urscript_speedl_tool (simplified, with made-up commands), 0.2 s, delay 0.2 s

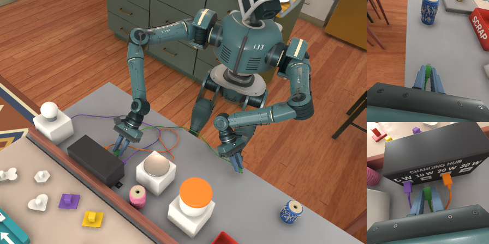R -148 1049 780, -38 77 -52, -81 0 59, 18. L 352 1043 734, 43 71 -56, -79 0 -62, 14. Base. Camera 1097, 8 73 68, 99 -12 0

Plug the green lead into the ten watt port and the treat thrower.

right: speedl(in_tool([-0.002, 0.003, 0.004, 0.00, 0.00, 0.00]), a=5)
right: rq_move(238)
left: speedl(in_tool([0.000, 0.000, 0.000, 0.00, 0.00, 0.00]), a=5)
left: rq_move(255)
set_base([0.000, 0.000, 0.00])
